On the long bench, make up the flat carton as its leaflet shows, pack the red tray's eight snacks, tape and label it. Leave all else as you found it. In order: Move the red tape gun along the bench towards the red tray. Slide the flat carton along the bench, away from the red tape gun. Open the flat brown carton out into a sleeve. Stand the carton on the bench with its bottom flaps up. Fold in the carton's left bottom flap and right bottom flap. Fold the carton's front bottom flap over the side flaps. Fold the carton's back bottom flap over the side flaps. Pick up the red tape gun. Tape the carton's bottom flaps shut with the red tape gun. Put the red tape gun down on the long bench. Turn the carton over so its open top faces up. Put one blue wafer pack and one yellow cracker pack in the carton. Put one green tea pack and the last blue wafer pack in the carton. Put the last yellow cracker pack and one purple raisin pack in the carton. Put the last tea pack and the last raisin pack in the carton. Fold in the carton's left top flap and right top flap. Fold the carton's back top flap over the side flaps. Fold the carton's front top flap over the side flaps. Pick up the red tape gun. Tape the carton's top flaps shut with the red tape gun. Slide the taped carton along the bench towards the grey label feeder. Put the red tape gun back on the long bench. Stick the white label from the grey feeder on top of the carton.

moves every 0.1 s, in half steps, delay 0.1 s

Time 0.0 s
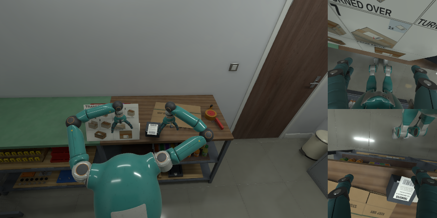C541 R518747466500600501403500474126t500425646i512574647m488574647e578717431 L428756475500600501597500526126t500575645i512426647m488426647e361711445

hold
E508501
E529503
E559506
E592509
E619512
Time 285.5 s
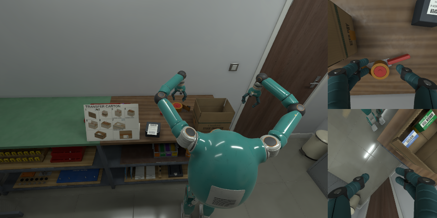C541 R678714513500600501427500568058t500462645i512537647m488537647e716677452 L541731544500600500400500502060t500540646i512462646m488462646e502685482

B498507499
B498509499
B497510499
B497512499
B497513499
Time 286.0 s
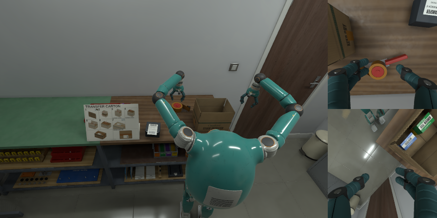C541 R674714513500600501427500569058t500462645i512537647m488537647e712677451 L537731544500600500400500502060t500540646i512462646m488462646e498685481

B496515499
B495517499
B495519498
B495520498
B494521498
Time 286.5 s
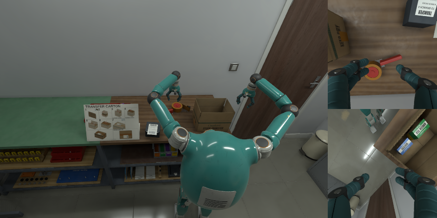C541 R666714511500600501428500569058t500462645i512537647m488537647e703677449 L529731543500600500400500502060t500540646i512462646m488462646e489685480

B494522498
B493524498
B493526498
B493527498
B493528498
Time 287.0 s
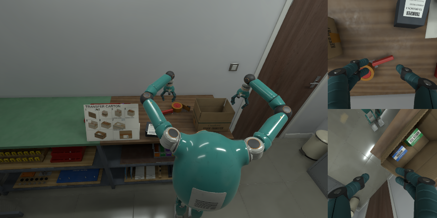C541 R653714508500600501428500569058t500462645i512537647m488537647e690677446 L517731541500600500400500503060t500540646i512462646m488462646e476685479

B492529498
B492531497
B491532497
B491532497
B491534497
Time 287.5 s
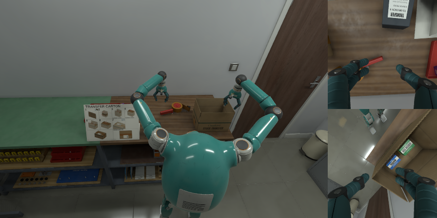C541 R637714505500600501429500570058t500462645i512537647m488537647e674677443 L501731540500600500400500504060t500540646i512462646m488462646e460685478

B491535497
B491535497
B490536497
B490537497
B490538497
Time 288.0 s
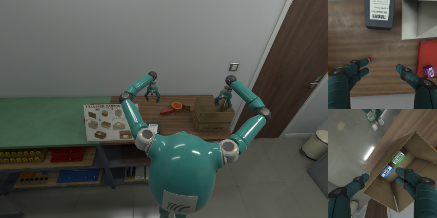C541 R619714502500600501430500571058t500462645i512537647m488537647e654677439 L483731538500600500400500505060t500540646i512462646m488462646e441685477

B490538497
B490539497
B490539497
B489539496
B489539496
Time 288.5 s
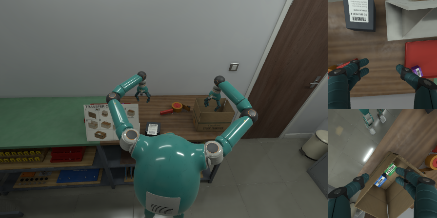C541 R598714499500600501430500572058t500462645i512537647m488537647e633677436 L462731536500600500400500506060t500540646i512462646m488462646e420685476

B489540497
B489540497
B490540497
B490540497
B489540496
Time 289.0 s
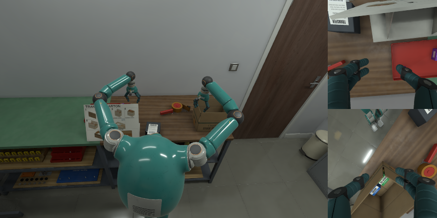C541 R576714495500600501431500573058t500462645i512537647m488537647e610677432 L441731534500600500400500508060t500540646i512462646m488462646e398685475

B489540496
B489540497
B489540497
B490539497
B490538497
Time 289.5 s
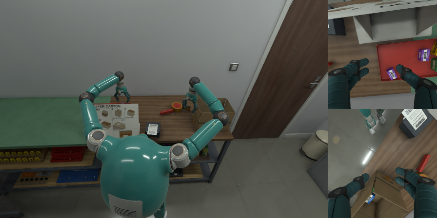C541 R555714492500600501432500574058t500462645i512537647m488537647e588677428 L420731533500600500400500509060t500540646i512462646m488462646e376685474

B490538497
B490537496
B490536497
B490536497
B491535497
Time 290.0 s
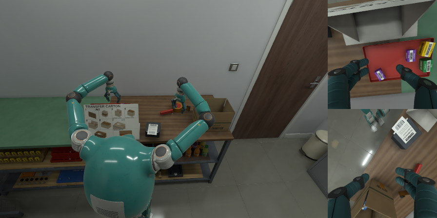C541 R534714490500600501433500574058t500462645i512537647m488537647e567677425 L400731532500600500401500510060t500540646i512462646m488462646e356685473

B491534497
B491533497
B492533497
B492532498
B492530498
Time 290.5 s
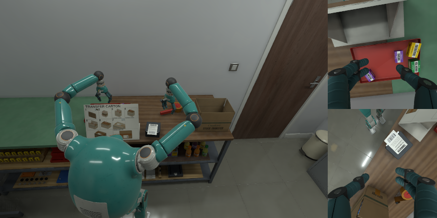C541 R516714487500600501434500575058t500462645i512537647m488537647e548677423 L383731532500600500401500512060t500540646i512462646m488462646e338685473

B492528497
B492527497
B493526498
B494525498
B494524498
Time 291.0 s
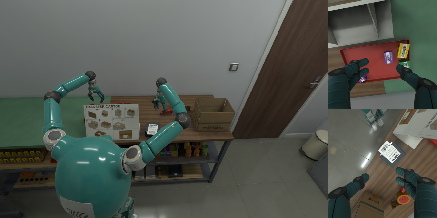C541 R501714486500600501435500576058t500462645i512537647m488537647e532677421 L368731531500600500401500512060t500540646i512462646m488462646e322685473

B494522498
B494521498
B495519499
B495517499
B496516499
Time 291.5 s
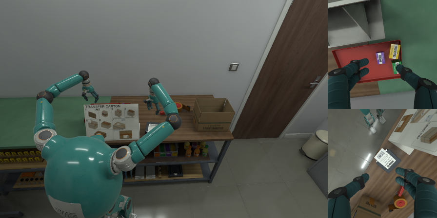C541 R489714485500600501435500576058t500462645i512537647m488537647e520677420 L356731531500600500401500513060t500540646i512462646m488462646e310685474

B496515498
B496513499
B497511499
B498509499
B498508499
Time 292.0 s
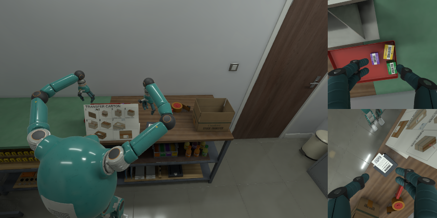C541 R481714484500600501436500577058t500462645i512537647m488537647e512677419 L349731531500600500401500514060t500540646i512462646m488462646e302685474

B498506500
B499504500
B499503500
hold
hold
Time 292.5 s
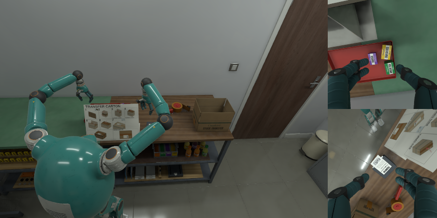C541 R478714484500600501436500577058t500462645i512537647m488537647e509677418 L346731531500600500401500514060t500540646i512462646m488462646e299685474

hold
L497522501t500499500i500501500m500501500
L492546503t500495499i500503500m500503500
L489564506t500499500i500500501m500500501
L486570508i500500501m500500501
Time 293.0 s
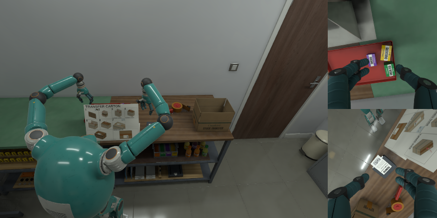C541 R478714484500600501436500577058t500462645i512537647m488537647e509677418 L345738531500600500401500514057t500537645i512463646m488463646e298687474

L487572506
L489568506
L492560505i500500499m500500499
L492552503e497518501
L492544503e498512499
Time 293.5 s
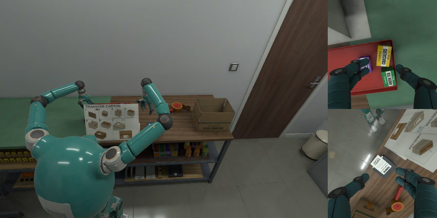C541 R478714484500600501436500577058t500462645i512537647m488537647e508677418 L342756533500600500401500514058t500538646i512463647m488463647e296696474

L494534504
L497520501500502500500
hold
hold
L499498502
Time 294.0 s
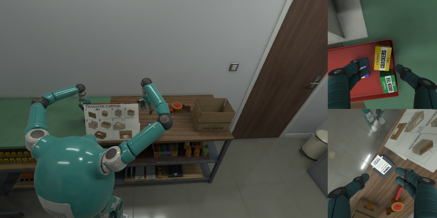C541 R478714484500600501436500577058t500462645i512537647m488537647e508677418 L341763534500600500401500515058t500538646i512463646m488463646e296699474

hold
L500502500
L502516501500504500500
L501534503500506500500
L499544502500506500500
L500548500
